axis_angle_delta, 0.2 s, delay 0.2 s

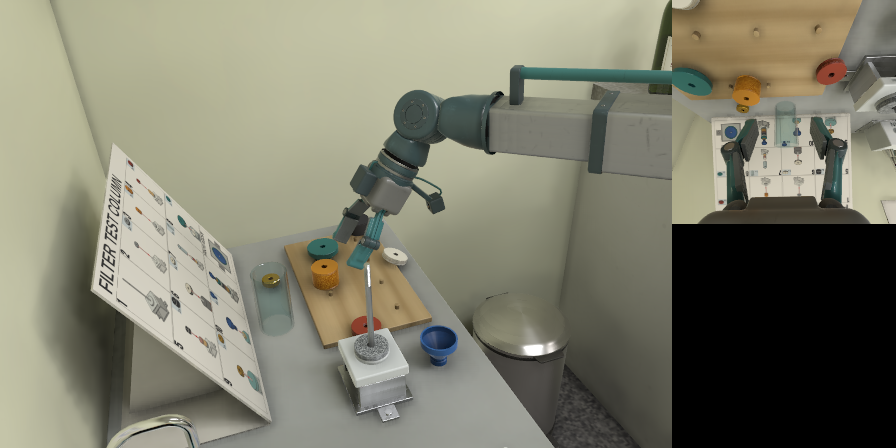R 559 570 114, 0 55 -83, -100 0 0, 66. Camera -158 760 600, 84 -20 -51, -28 -96 -8

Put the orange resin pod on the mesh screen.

position: 6.5 0.9 -2.5; rotation: -0.99 0.11 0.03 0.7
